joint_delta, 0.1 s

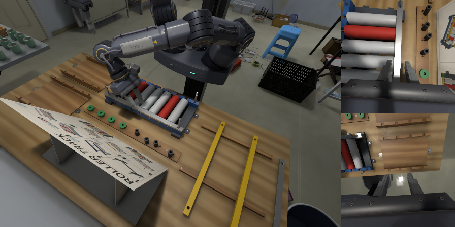R joints -22 14 -45 89 -9 74 -21, 423 -384 1062, 0 0 -100, 3 -100 0, 45. L joints -22 79 30 49 -66 99 145, 546 -29 882, 0 50 -87, 100 0 0, 32. Torso joints 505. Camera 878 279 1372, -57 -27 -77, -50 86 7

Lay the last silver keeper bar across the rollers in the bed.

L554416499621485462463500
